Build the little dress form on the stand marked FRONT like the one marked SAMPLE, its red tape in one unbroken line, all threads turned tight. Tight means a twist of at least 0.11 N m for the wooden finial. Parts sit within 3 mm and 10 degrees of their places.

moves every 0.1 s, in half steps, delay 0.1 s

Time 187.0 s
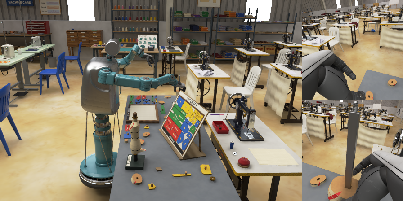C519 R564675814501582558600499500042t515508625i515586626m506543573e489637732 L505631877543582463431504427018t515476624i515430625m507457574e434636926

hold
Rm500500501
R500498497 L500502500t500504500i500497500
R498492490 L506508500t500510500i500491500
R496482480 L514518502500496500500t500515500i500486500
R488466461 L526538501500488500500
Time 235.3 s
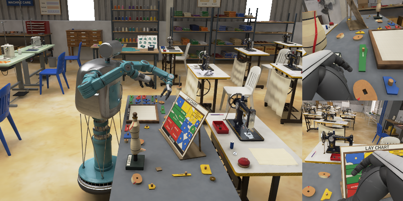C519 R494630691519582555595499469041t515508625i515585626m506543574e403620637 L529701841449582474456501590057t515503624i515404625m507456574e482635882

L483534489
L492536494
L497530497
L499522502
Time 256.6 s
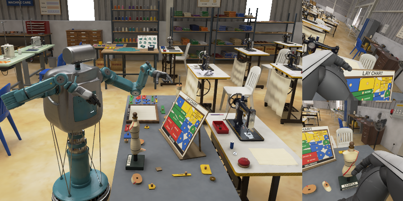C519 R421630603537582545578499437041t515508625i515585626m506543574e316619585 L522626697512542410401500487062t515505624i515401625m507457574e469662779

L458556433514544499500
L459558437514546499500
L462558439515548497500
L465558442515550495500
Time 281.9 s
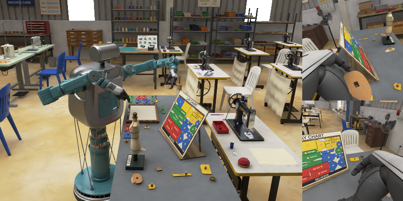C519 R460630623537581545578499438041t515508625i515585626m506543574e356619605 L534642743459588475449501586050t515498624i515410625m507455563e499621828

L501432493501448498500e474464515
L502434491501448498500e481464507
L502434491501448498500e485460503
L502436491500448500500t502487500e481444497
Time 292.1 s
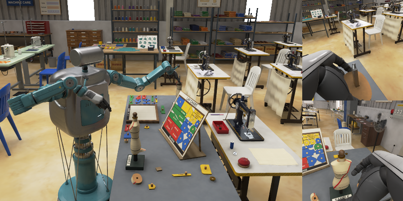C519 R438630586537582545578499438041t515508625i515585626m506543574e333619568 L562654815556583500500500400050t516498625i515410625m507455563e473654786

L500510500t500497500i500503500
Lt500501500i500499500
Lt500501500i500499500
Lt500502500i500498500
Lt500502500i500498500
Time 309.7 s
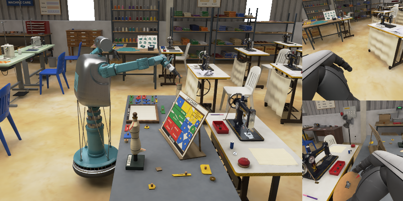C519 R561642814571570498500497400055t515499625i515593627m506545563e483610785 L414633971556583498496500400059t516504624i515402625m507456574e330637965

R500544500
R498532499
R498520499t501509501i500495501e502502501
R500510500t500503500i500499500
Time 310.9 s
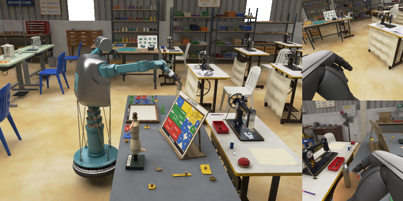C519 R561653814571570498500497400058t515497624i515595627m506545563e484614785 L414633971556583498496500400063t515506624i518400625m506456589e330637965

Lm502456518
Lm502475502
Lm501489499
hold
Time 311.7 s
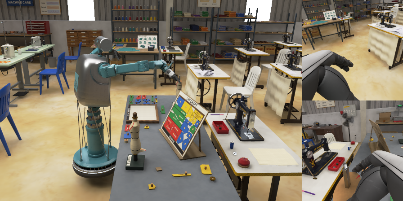C519 R561652814571570498500497400058t515497625i515595627m506545563e484614785 L414633971556583498496500400096t516512623i524394624m507394625e330637965

R473472501 L486498486501520508500
R456456502500496500500 L479500482501534514500
R441446502501486498500t500496500i500502500m500499504 L471502478503544518500
R430442499501474498500i500503499m500499507 L468506476506550521500
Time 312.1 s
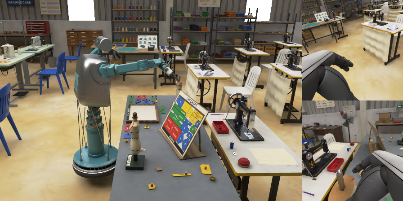C519 R556647815572570499501497400057t515498625i515595627m506545563e483611781 L411633968550586491482500402096t516512623i524394624m507394625e330640964

R427446493501464498500i500504499m500498507 L465512476507552519500
R431450489500456497500m500500506e468474405 L463518482507548516500
R432454484500452500500i500505499m500500504e459480400 L465522489507536511500e481532479
R430460480499448502500m500501503e452492396 L473520498505522507500e480522480
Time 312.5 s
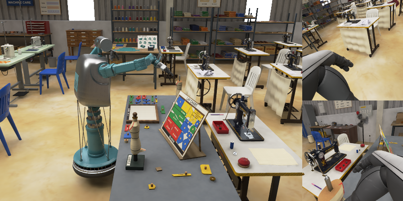C519 R541635814571568517525497403061t515494625i515597626m506543571e478606763 L403635963533592480449500414096t516512623i524394624m507394625e328647961

R427464478499446502500 L482516503502510504500e486516486
R423468479500448503500
R421474482500452503500
R422482486497460503500
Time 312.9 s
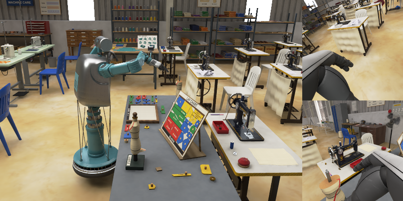C519 R525627811560569542559497420063t515494625i515600626m506544574e467606742 L399639963528594479440500420096t516512623i524394624m507394625e325651958

R434488491497472503500
R454494495499484502500 L500500500
R476496498499492502500
R492500501
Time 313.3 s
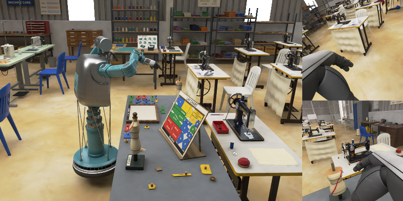C519 R511624809549570552575497434063t515494625i515600626m506544574e459610731 L399639963528594479440500420096t516512623i524394624m507394625e325650958

hold
hold
hold
B501499498
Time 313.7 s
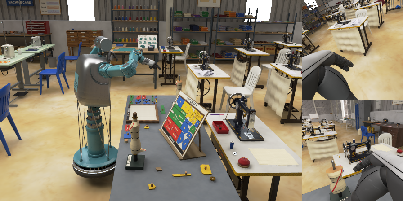C519 R509624810548570553576497435063t515494625i515600626m506544574e459610731 L399639963528594479440500420096t516512623i524394624m507394625e325650958

B502496492
R501500498 B504491483
B506487473
B508483464
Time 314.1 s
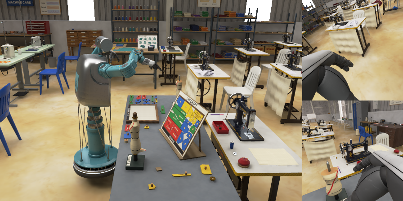C519 R510624803550570551574497433063t515494625i515600626m506544574e458610727 L405639960527594478437500422096t516512623i524394624m507394625e330650958

B510479457
B512475450
B513471442
B514468436
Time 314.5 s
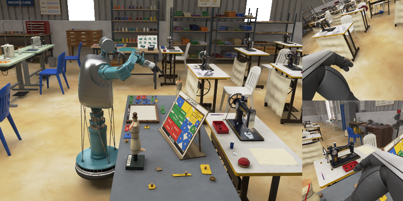C519 R513624776556570544564497423063t515494625i515600626m506544574e451610710 L430639946523594474427499432096t516512623i524394624m507394625e353650955

B515465431
B515463426
B516462423
B517461421
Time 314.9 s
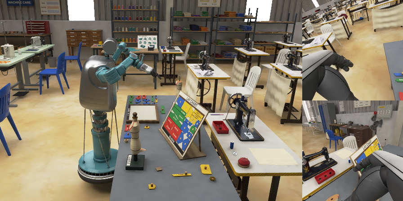C519 R509624733564570531546497411063t515494625i515600626m506544574e434610683 L465639917517594470414499449096t516512623i524394624m507394625e390650943

B517460419
B516460419
B516460420
B517461422
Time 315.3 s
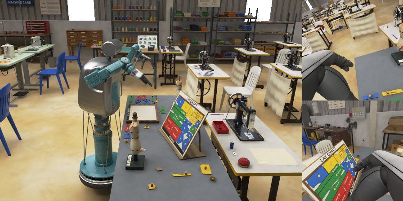C519 R493624688570570514523497403063t515494625i515600626m506544574e409610658 L495639877509594467404499471096t516512623i524394624m507394625e429650921

B516462424
B515464428
B514467433
B514470439
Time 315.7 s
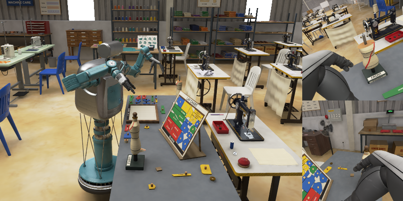C519 R469624650571570498500497400063t515494625i515600626m506544574e380610640 L514639834502594465400499494096t516512623i524394624m507394625e460650891

B512473445
B511477452
B509481460
B507485468
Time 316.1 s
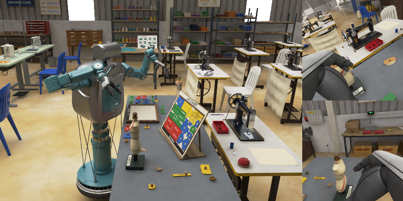C519 R447624627570570487484497401063t515494625i515600626m506544574e356610631 L521639801496594466400499510096t516512623i524394624m507394625e478650865

R502500501500500500500 B505489477
B503493486
hold
hold
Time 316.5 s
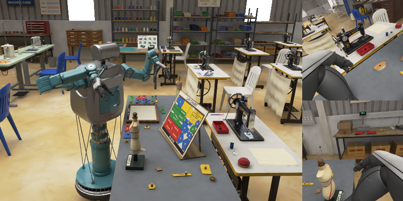C519 R438624619569570482478497402063t515494625i515600626m506544574e345610629 L522639789494594466401500516096t516512623i524394624m507394625e484650852

L500502503 B500500500
L499512504e486508504
L494524508e475522505
L491548516503504500500
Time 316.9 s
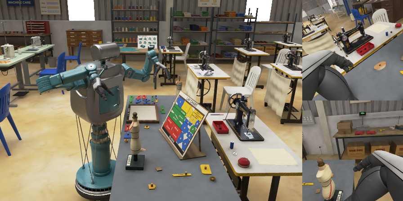C519 R438624620569570482478497402063t515494625i515600626m506544574e345610629 L522640790494594466401500516096t516512623i524394624m507394625e483651852

L494572519503510500500
L504590511506518500500
L514596499508526496500
L526592482511534496500
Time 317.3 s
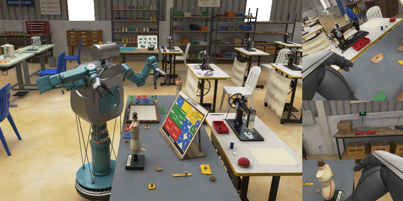C519 R438624620569570482478497402063t515494625i515600626m506544574e345610629 L522656792491595469403499525096t516512623i524394624m507394625e473663852

L537584469512540495500
L546574458512544495500
L551564449512546492500
L555554444511546491500
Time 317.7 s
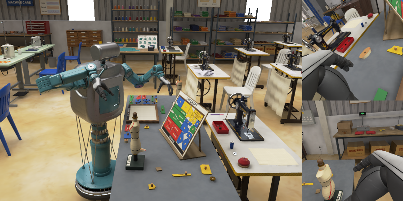C519 R438624620569570482478497402063t515494625i515600626m506544574e345610629 L530674786487597481415499553096t516512623i524394624m507394625e471666850

L556546440508546491500
L557540436508546491500
L556534437505544491500
L552526445502538491500
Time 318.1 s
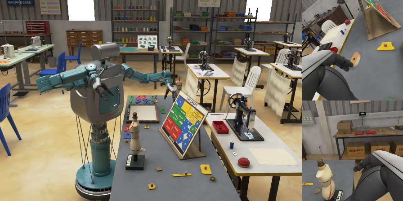C519 R438624620569570482478497403063t515494625i515600626m506544574e345610628 L541684773488599493438498578096t516513623i524394624m507394625e485657848

L546520452502532491500
L545518457502528491500
L547518454501530493500
L551518446501534493500
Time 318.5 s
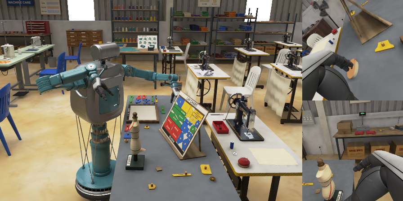C519 R438624620569570482478497403063t515494625i515600626m506544574e345610628 L551689764492600497459499591096t516512623i524394624m507394625e498649842

L555520439501538493500
L557522433501540493500
L558522431501540493500
L557520433501538493500
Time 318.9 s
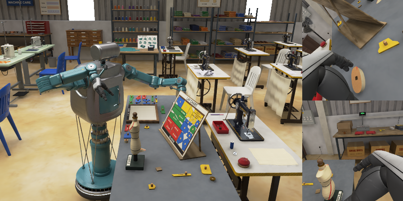C519 R438624620569570482478497403063t515494625i515600626m506544574e345610628 L563694750496600500486500599096t516512623i524394624m507394625e508658821

L552520439501534493500
L546518449501526493500
L531516466501516496500
L517514483
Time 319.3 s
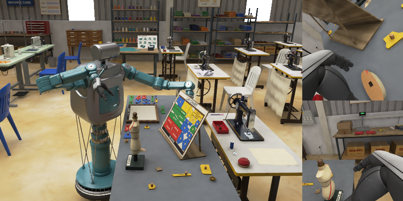C519 R438624620569570482478497403063t515494625i515600626m506544574e345610628 L573698738499600500509500600096t516512623i524394624m507394625e516654796

hold
L503504500
L500500500498500499500
L500500500
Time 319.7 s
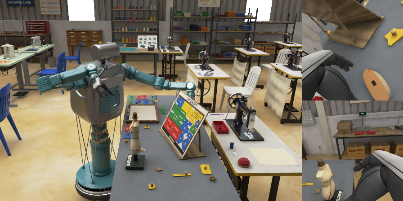C519 R438624620569570482478497402063t515494625i515600626m506544574e345610629 L574699737500600501510499600096t516512623i524394624m507394625e517652791

hold
hold
L494502500
L489506501
